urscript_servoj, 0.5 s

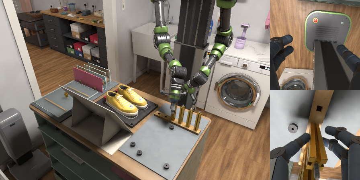R joints -47 22 64 -19 -53 -147, 493 176 960, -3 -1 -100, -93 -36 4, 21, tips 0 -17 145, 12 27 146, -12 14 145. L joints -5 -34 95 45 -65 75, 186 142 827, 0 0 -100, 0 -100 0, 83, tips 0 51 145, 12 -49 147, -12 -50 146. Torso joints 839. Base. Camera 1414 562 1748, -67 -49 -55, -59 81 0
servoj([-0.8137, 0.3837, 1.1181, -0.3396, -0.9170, -2.5693]) # right
rq_move(213) # right
set_thumb([0.000, -0.017, 0.145]) # right
set_index([0.012, 0.027, 0.146]) # right
set_middle([-0.012, 0.014, 0.145]) # right
servoj([-0.0928, -0.5866, 1.6589, 0.7782, -1.1404, 1.3015]) # left
rq_move(86) # left
set_thumb([0.000, 0.051, 0.145]) # left
set_index([0.012, -0.049, 0.147]) # left
set_middle([-0.012, -0.050, 0.146]) # left
set_torso([0.839])
set_base([0.000, 0.000, 0.0000])

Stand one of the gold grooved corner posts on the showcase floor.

servoj([-0.8121, 0.3604, 1.2299, -0.3194, -0.9996, -2.6060]) # right
rq_move(243) # right
set_thumb([0.000, -0.010, 0.143]) # right
set_middle([-0.012, 0.005, 0.142]) # right
servoj([-0.0939, -0.5870, 1.6593, 0.7783, -1.1396, 1.3021]) # left
set_base([0.000, 0.000, -0.0001])
